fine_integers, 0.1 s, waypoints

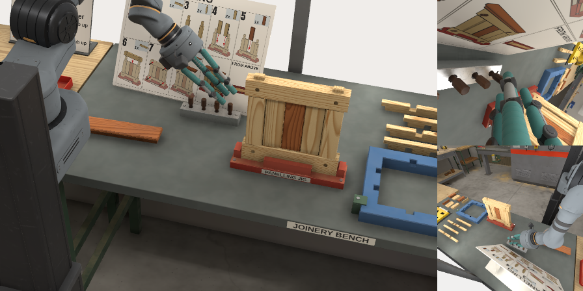R 571 -263 889, 1 -71 -71, 87 -34 36, 30. Base. Camera -828 -593 1914, 74 18 -64, 26 -97 3
57118,-26283,88934,20837,12146,-4889,2975,0,0,0

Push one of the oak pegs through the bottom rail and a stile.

57099,-27246,87933,20793,12116,-4953,2972,-5,52,0
